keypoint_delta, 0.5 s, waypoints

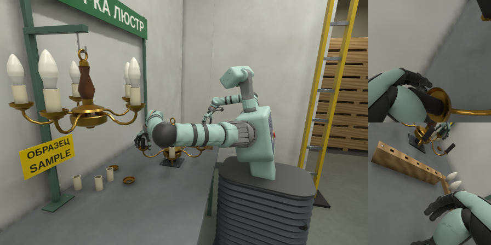R 203 377 1499, 0 100 0, -83 0 -55, 46, tips 13 10 105, 20 68 105, 5 68 106. L -217 380 961, 0 100 -3, 85 -2 -53, 72, tips 13 3 104, 20 -82 105, 5 -81 105. Base. Camera 498, 0 24 97, 100 -2 0

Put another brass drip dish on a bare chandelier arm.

R500500500504500503496500498t500499500i500500500m500500500 L500453500504500497496500502t500501500i500499500m500499500 B500500500
